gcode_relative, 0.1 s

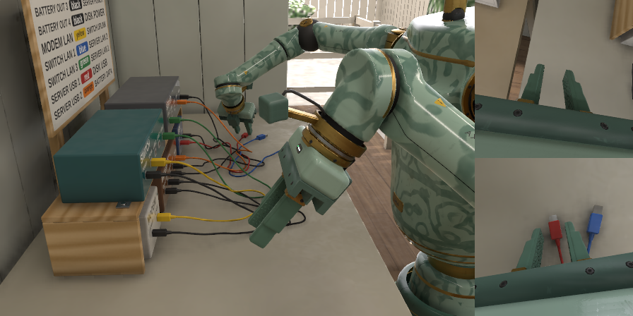R 487 -518 847, -22 -53 -82, -92 39 -1, 32. L 481 402 1042, 58 0 -81, 1 -100 0, 29. Base. Camera 506 859 1324, 0 -92 -39, -100 1 -2

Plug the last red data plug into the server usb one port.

T1 G91 G1 X0.0 Y-0.6 Z-2.1
